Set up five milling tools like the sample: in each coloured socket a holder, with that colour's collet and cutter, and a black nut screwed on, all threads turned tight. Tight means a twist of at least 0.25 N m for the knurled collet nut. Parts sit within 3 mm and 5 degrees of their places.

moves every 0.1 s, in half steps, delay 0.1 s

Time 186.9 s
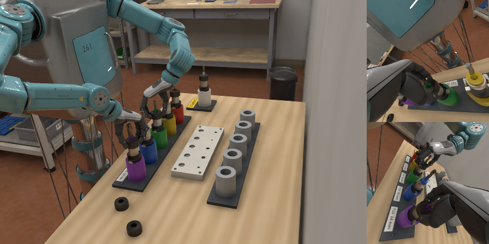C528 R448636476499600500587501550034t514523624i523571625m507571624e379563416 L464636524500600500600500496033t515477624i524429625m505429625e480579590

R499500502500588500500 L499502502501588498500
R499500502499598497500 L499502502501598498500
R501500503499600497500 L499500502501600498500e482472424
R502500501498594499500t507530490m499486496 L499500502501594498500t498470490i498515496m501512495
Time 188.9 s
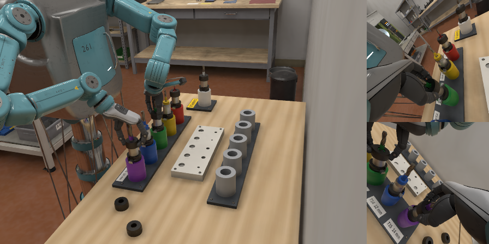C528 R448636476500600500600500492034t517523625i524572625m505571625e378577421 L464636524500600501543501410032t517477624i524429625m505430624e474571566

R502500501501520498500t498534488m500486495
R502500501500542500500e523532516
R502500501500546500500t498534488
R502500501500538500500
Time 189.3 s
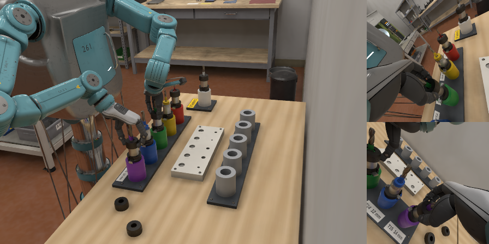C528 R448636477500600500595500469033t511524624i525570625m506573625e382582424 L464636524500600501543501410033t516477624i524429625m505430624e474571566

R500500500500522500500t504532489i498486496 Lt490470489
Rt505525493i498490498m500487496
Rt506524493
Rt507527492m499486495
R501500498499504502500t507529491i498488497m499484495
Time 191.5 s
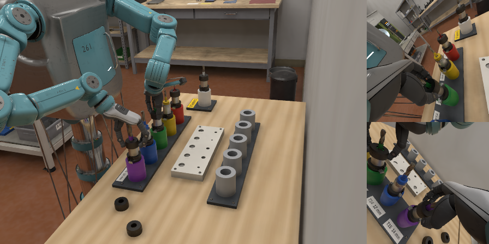C528 R448636476500600499600500510037t511520624i525571626m506572626e377573419 L464636524500600501543501410033t515477624i524429625m505430624e474571566

R499498504503478499500
R499498502501496498500t502514497i499493498m500495498
R501500503500524500500t502525494i498487497m499490496
R501500503500546500500t501526493i498486497m499489496
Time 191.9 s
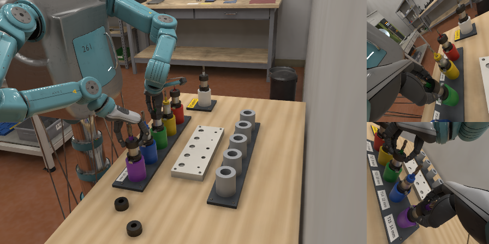C528 R448636476500600500599500512035t513521624i524571625m506571625e377573419 L464636524500600501543501410033t514478624i524429625m506430625e474571566

R501498503500552500500e519536515
R500498500500544500500t506527492i498486496m500487495
R501498498500528500500t509530491i498485496m500486495
Rt512531490i497484496m499485494
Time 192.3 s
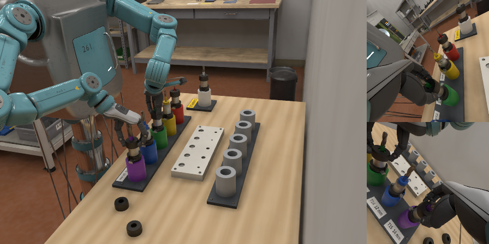C528 R448636477500600500598500483032t506523623i525569625m507571625e380579422 L464636524500600501543501410033t514478624i524429625m506430625e474571566

Ri497485496
Rt513530491
R500498500
Rt513528492i497485496m500487496
hold
Rt513526492i497486496m500488496
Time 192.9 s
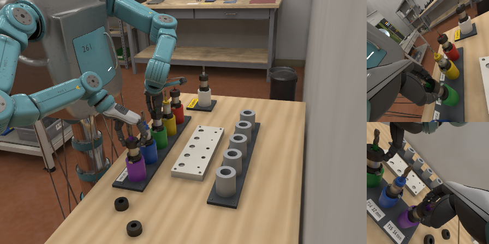C528 R448636476500600500598500482032t508523624i525570625m506570625e380579422 L464636524500600501543501410033t514478624i524429625m506430625e474571566

Rt513526493
Rt513525493i496487497m499489496
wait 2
R499498502500498500500t507513498i499493498m500494498
R501498503500488500500t499500500i501500500m501500500
R501498503500454500500t500499500i501500500m500501500 Lt493470490
R499498502500422500500t507508500i499497500m500498500
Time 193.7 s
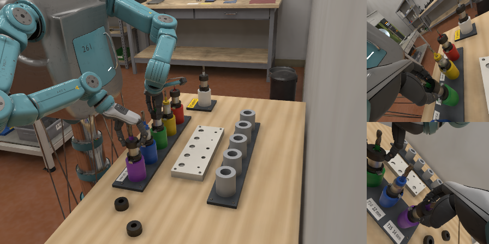C528 R448636477500600500600500490035t508521624i525571626m506571625e378576420 L464636524500600501543501410033t514478624i524429625m506430625e474571566

R498498499500430500500t508518497i498492498m500493498
R500498500500458500500t507529493i497487497m500487496
R502498501500480500500t502532490i497484496m500485495
R501500503500496500500t500534488i498483495m500485494
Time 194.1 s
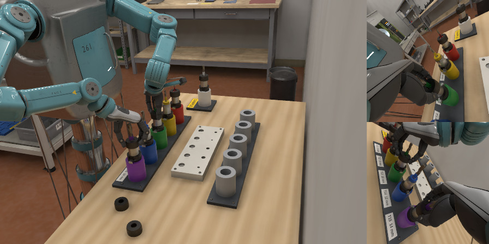C528 R448636476500600499595500533034t516522625i524571626m506571625e376569417 L464636524500600501543501410033t514478624i524429625m506430625e474571566

R501500503502522501500
R501500503502542501500t498533489i498484496m500486495
R501500503500548500500t499532489e512528511
R502498501498542499500
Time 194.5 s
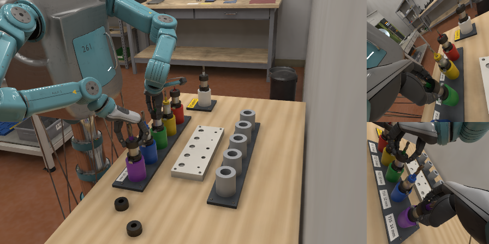C528 R448636477499600500599500514033t510523624i525570625m506571625e377573419 L464636524500600501543501410033t514478624i524429625m506430625e474571566

R501498498498524499500t505529491i498487497m500486495
R501498498501510498500t505522495i498491498m501489497
R501498498500502500500t507520495i498492498
Rt507522495i498491498
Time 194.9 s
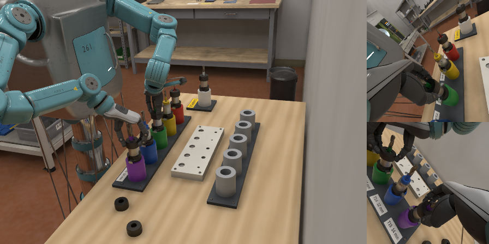C528 R448636477500600500600500499033t507523624i525570625m507572626e378575420 L464636524500600501543501410033t514478624i524429625m506430625e474571566

Rt507523494m499488496
R500500500500504500500t506524494i498490498
R500500500500524500500
R502500501500544500500
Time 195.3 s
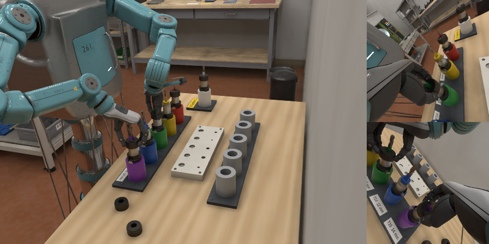C528 R448636477500600500600500492032t506524624i526570626m506572626e379577421 L464636524500600501543500410033t514478624i524429625m506430625e474571566

R503500499500548500500t508523494
R501498498500540500500
R499498497499526502500t514521496i497493498 Lt494470490
Rt514520496m500490497
